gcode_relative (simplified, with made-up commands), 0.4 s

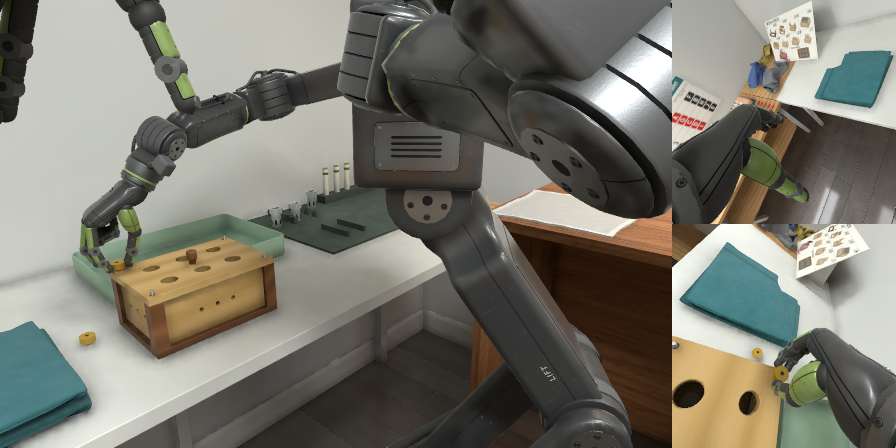R 519 97 881, -1 0 -100, 74 67 0, 17, tips 14 31 124, 25 61 125, 6 63 125, -10 40 58, -21 40 53. L 203 481 1174, -1 0 -100, -94 -34 1, 96, tips 15 12 123, 21 -106 124, 4 -106 125, -13 -107 122, -28 -104 102. Base. Camera -26 768 1192, 22 -92 -31, -97 -22 -3

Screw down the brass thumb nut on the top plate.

T1 G91 G1 X0.4 Y1.0 Z0.7 A0.0 B0.0 C-41.3 S1.7
T1 M100 (middle) 0.2 -1.0 -0.8
